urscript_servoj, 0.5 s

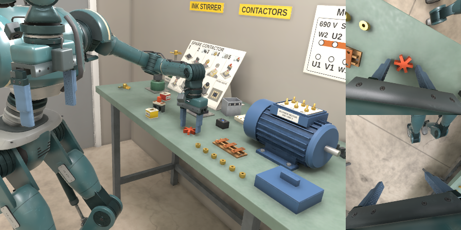R joints -2 115 22 129 -58 89 -136, 301 -311 1066, 0 0 -100, 0 100 0, 110. L joints 49 51 -54 104 66 -97 105, 444 268 826, 0 0 -100, -88 47 0, 66. Torso joints 357. Base. Camera 661 -746 1264, -26 90 -36, 95 29 5
servoj([-0.0332, 2.0042, 0.3901, 2.2479, -1.0190, 1.5524, -2.3751]) # right
rq_move(0) # right
servoj([0.8528, 0.8920, -0.9467, 1.8154, 1.1569, -1.6933, 1.8397]) # left
rq_move(103) # left
set_torso([0.357])
set_base([0.000, 0.000, 0.0000])

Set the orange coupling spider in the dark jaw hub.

servoj([0.8322, 0.8885, -0.9550, 1.8055, 1.1370, -1.6662, 1.8351]) # left
